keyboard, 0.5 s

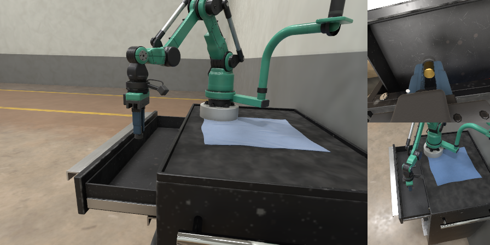R -111 173 549, -1 100 0, 14 0 99, 14. Camera 316, 1 27 96, 100 -3 0

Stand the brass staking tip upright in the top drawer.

> a10 f91 w3 x14
